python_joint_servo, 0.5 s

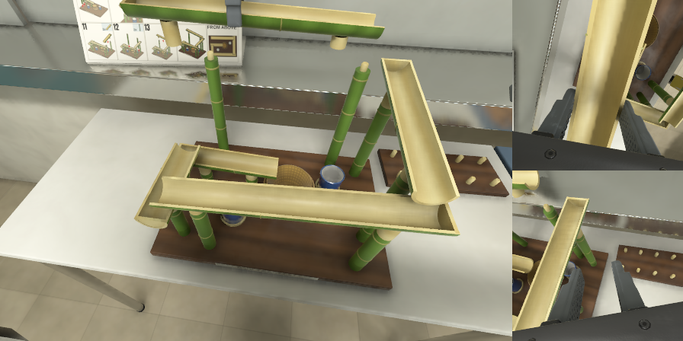R joints 143 91 -121 132 -91 63 21, 415 -282 343, 66 30 -69, 42 -91 0, 34. L joints 114 15 -98 58 -70 101 -40, 535 99 367, -1 0 -100, -99 -11 0, 51. Torso joints 446. Base. Head 8 52. Camera 115 10 512, 62 8 -78, 14 -99 0
right.servo_j([2.487, 1.587, -2.112, 2.309, -1.592, 1.094, 0.360])
right.gripper.move(0.034)
left.servo_j([1.985, 0.256, -1.707, 1.009, -1.213, 1.765, -0.700])
left.gripper.move(0.051)
torso.move(0.446)
base.move(0.000, 0.000, 0.000)
head.move(0.136, 0.899)

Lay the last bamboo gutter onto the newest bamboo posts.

right.servo_j([2.488, 1.588, -2.112, 2.309, -1.591, 1.093, 0.358])
left.servo_j([1.931, 0.073, -1.699, 0.809, -1.239, 1.746, -0.830])
left.gripper.move(0.041)
head.move(0.134, 0.898)
